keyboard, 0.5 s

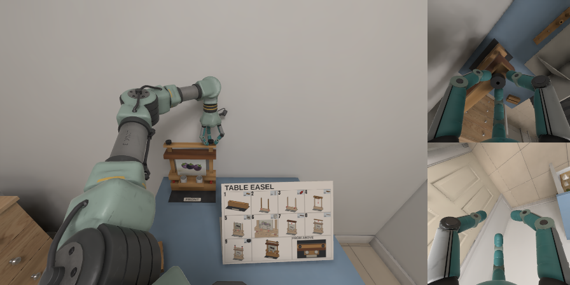R 607 297 -93, 47 87 11, -41 10 91, 51, tips 0 -33 146, 29 16 147, -29 17 146. L -15 374 639, 0 100 2, 96 0 -29, 31, tips 0 24 146, 20 -12 146, -20 -11 146. Base. Head 48 31. Camera 694, 0 51 86, 100 0 0

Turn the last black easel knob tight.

R> x1 L> x23 thumb 0 -7 -2 index -9 6 -3 middle 8 5 -3
